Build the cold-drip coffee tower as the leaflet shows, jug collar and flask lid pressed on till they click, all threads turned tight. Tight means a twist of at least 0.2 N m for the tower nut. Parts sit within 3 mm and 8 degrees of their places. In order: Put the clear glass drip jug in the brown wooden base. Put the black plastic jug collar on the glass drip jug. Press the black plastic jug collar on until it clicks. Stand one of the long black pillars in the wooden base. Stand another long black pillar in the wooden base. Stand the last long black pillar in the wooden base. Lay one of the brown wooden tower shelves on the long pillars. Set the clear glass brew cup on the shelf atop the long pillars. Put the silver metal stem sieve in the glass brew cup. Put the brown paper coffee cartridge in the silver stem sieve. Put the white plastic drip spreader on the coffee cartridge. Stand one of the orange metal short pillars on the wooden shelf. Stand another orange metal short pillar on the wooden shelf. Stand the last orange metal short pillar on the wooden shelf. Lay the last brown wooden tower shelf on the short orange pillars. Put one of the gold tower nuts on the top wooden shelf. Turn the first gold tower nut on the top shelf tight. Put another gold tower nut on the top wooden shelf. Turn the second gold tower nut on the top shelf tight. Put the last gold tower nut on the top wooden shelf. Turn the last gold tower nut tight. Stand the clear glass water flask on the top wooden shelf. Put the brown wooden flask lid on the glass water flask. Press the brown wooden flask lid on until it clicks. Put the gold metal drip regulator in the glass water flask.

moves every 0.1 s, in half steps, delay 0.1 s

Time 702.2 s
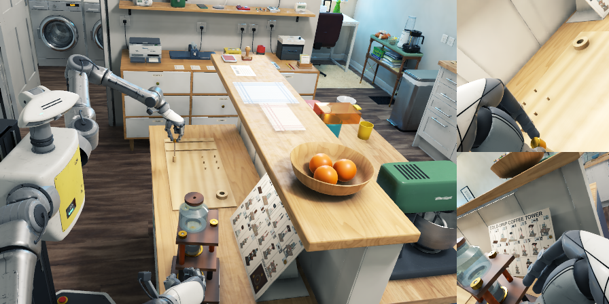C530 R484698431472550582595500532019t516533634i525569635m506568635r489569631e400716374 L451736679500600500401500515003t516464633i517437635m507453574r489456566e348653666

L496478501498500500500t500491497i501509497m500500497r500499497
L498454500t501490497i502510497m500500497r500499497
L498434498t501490497m500500497
L499422492t501490498m500499498r500499498
L504424472t500490498m500499498
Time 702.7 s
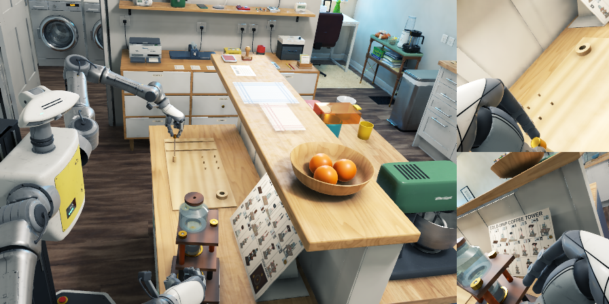C530 R484698432472550582595500532019t516533634i525569635m506568635r489569631e400716374 L451728679500600500401500515003t516464634i517437635m507453570r489455562e345653665

L508428449500502500500t501490497r500498499e490500497
L511432429t501490497e494502499
L515434417500502500500t501490497
L516440411
L516444407498502500500
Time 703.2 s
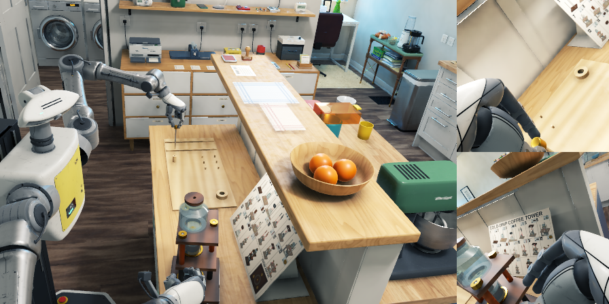C530 R484698431472550582595500532019t516533634i525569635m506568635r489569631e400716374 L454709665500600500401500515003t516463634i518437635m507452568r489453560e342653664

L516444405498504500500
L516446405
L514448405e542502515
L517448403498504500500e554504518
L517448403e564502518
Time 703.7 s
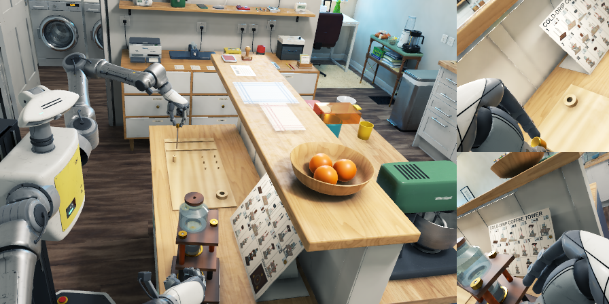C530 R484698431472550582595500532019t516533634i525569635m506568635r489569631e400716374 L459695640500600500401500517003t516463634i518437635m507452568r489453560e348652666

L517452403
L517454403498504500500
L517452401
L515454401500504502500
L517454403500504502500
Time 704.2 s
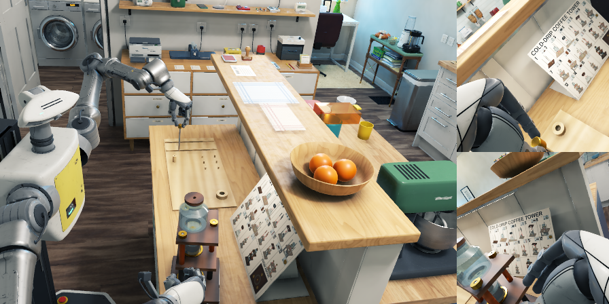C530 R484698431472550582595500532019t516533634i525569635m506568635r489569631e400716374 L464682614501600500402501520003t516463634i518437635m507452568r489453560e368651670

L517454401498504500500
L517454401498504500500
L515456401500504500500e620476468
L515458401500504500500
L515458399500504500500
